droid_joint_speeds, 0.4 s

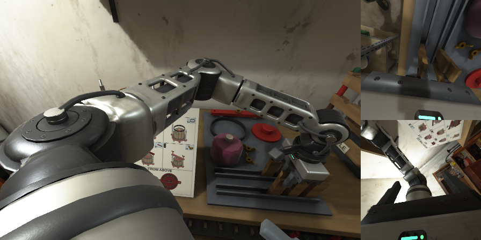R joints -11 11 -28 141 -90 72 66, 168 60 273, -25 96 11, -50 -3 -86, 110. L joints 87 28 -100 88 -93 78 -157, 480 109 106, 1 -1 -100, 61 79 0, 15. Torso joints 476. Base. Head 57 38. Camera 87 73 522, 43 66 -61, 84 -54 0

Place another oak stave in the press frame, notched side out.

[0.00, 0.00, 0.00, 0.00, 0.00, 0.00, 0.00, 0.00, 0.09, 0.03, 0.05, 0.05, 0.07, 0.09, 0.02, 1.00, 0.000, 0.000, 0.000, 0.000, 0.00, 0.00]
